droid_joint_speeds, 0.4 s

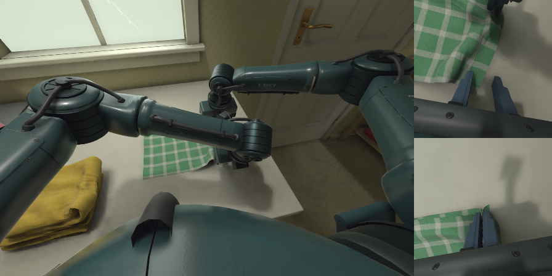R joints 89 37 -99 98 -101 75 64, 505 -148 815, 18 0 -98, -1 -100 0, 3. L joints 89 -14 -103 94 62 -86 112, 369 -152 818, 47 -1 -88, -1 -100 0, 33. Torso joints 302. Base. Head -14 48. Camera 104 -19 1228, 64 -16 -75, -24 -97 0

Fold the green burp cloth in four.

[0.00, 0.00, 0.00, 0.00, 0.00, 0.00, 0.00, 0.99, 0.00, 0.00, 0.00, -0.01, 0.00, 0.01, -0.01, 0.62, 0.000, 0.000, 0.000, 0.000, 0.00, 0.00]
